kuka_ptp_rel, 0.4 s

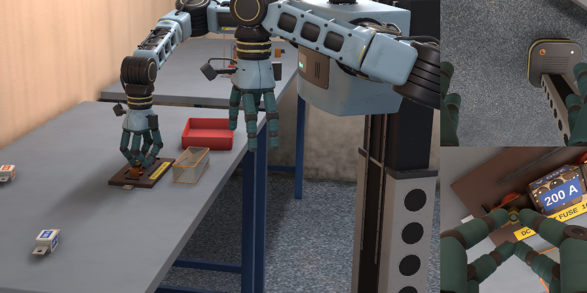R joints 94 34 -110 92 93 -72 -157, 494 -134 903, 0 0 -100, -82 -58 0, 8, tips 19 -12 130, 19 12 130, -19 6 128, -19 -6 128. L joints 103 87 -81 121 -78 108 -53, 362 360 1106, 0 0 -100, 0 -100 0, 112, tips 19 66 131, 19 -66 131, -19 -66 131, -19 66 131. Torso joints 724. Base. Camera 710 1543 1466, -23 -93 -30, -97 24 0

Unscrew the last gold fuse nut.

R: PTP_REL {A1 -0.66, A2 -1.38, A3 0.76, A4 -2.69, A5 0.35, A6 -0.46, A7 25.86}
R: GRIP(14.8)
R: SET_thumb({thumb_x 0.0, thumb_y -10.6, thumb_z 3.2})
R: SET_index({index_x 0.0, index_y 14.6, index_z 5.1})
R: SET_middle({middle_x 0.0, middle_y 9.1, middle_z 3.0})
R: SET_ring({ring_x 0.0, ring_y -8.9, ring_z 3.0})
